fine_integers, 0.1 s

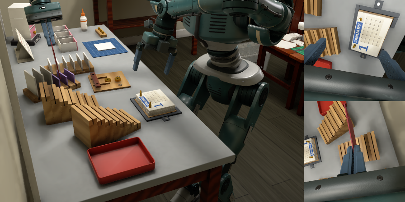R 569 -280 1063, 21 54 -81, 88 -46 -8, 1. L 329 -59 957, 24 -13 -96, -86 42 -28, 110. Base. Camera 1125 682 1464, -63 -59 -51, -68 73 0
56882,-28005,106312,-23054,-13616,-6739,143,32860,-5902,95654,-15820,25267,-3716,11000,0,0,0

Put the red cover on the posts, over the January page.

53967,-25230,106207,-22438,-12301,-5704,43,35193,-7246,98916,-15004,24595,-5540,11000,-22,1,0
